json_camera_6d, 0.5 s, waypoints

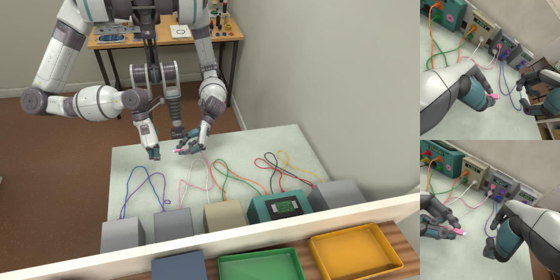R -228 58 1059, 10 63 77, 20 75 -63, 12, tips 24 35 133, 26 80 135, 9 54 93. L -131 42 1107, -86 48 15, -40 -84 38, 0, tips 20 -44 153, 24 -73 155, 9 -56 78. Base. Camera 943, 4 -65 -76
{"right": {"position": [-0.228, 0.058, 1.059], "rotation": [0.975, -0.217, 0.053, 0.201, 0.747, -0.634], "gripper": 0.012, "thumb": [0.024, 0.035, 0.133], "index": [0.026, 0.080, 0.135], "middle": [0.009, 0.054, 0.093]}, "left": {"position": [-0.131, 0.042, 1.107], "rotation": [-0.305, -0.267, -0.914, -0.399, -0.836, 0.377], "gripper": 0.000, "thumb": [0.020, -0.044, 0.153], "index": [0.024, -0.073, 0.155], "middle": [0.009, -0.056, 0.078]}, "base": [0.000, 0.000, 0.000]}

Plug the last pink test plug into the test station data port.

{"right": {"position": [-0.289, 0.090, 0.958], "rotation": [0.975, -0.217, 0.052, 0.201, 0.748, -0.633], "gripper": 0.010, "thumb": [0.024, 0.036, 0.133], "index": [0.026, 0.080, 0.135], "middle": [0.009, 0.055, 0.092]}, "left": {"position": [-0.066, 0.040, 1.035], "rotation": [-0.158, -0.196, -0.968, -0.685, -0.685, 0.250], "gripper": 0.000, "thumb": [0.023, -0.061, 0.148], "index": [0.027, -0.057, 0.149], "middle": [0.009, -0.056, 0.078]}, "base": [0.000, 0.000, 0.000]}
